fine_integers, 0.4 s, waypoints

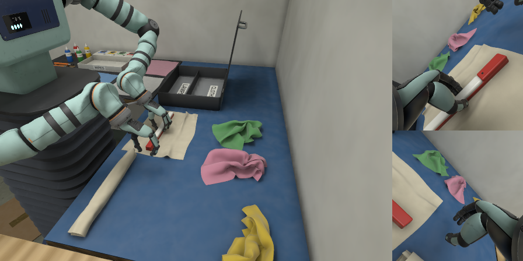R 378 -45 71, 1 0 -100, 100 1 1, 30, tips 12 18 104, 18 61 105, 3 61 105. L 343 143 20, 3 0 -100, -100 -2 -3, 18, tips 13 -25 104, 18 -55 105, 3 -56 105. Base. Camera 662 -528 527, -21 79 -58, 97 25 0
37795,-4548,7123,22005,22315,213,2987,1231,1809,10418,1784,6050,10485,305,6061,10523,34311,14276,1960,-22243,21831,-359,1776,1335,-2476,10377,1780,-5460,10495,335,-5564,10451,0,0,0

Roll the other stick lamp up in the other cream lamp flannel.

37804,-4536,7119,22003,22312,210,3017,1246,1801,10415,1779,5994,10481,309,6030,10518,34344,14274,1971,-22242,21829,-361,389,1364,-2667,10380,1779,-5269,10501,333,-5451,10452,-6,-1,0
